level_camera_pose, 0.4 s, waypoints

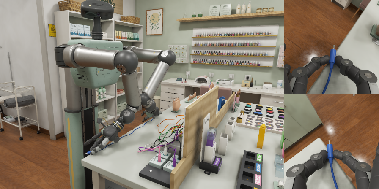R -224 463 827, -65 55 -52, -46 26 85, 6, tips 0 -15 145, 23 91 139, 0 9 146, -23 87 140. L 93 463 1336, 18 55 81, 97 -26 -4, 6, tips 0 14 144, 23 -87 140, 0 -10 146, -23 -87 140. Base. Camera 1323, 0 23 97, 100 -1 0
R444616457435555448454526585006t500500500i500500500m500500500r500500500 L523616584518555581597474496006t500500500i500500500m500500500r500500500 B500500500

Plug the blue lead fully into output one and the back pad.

R452606455437560451456524586000t500521491i500501499m500474486r500498501 L529607581517560578597477497000t500479491i500506503m500530482r500505503
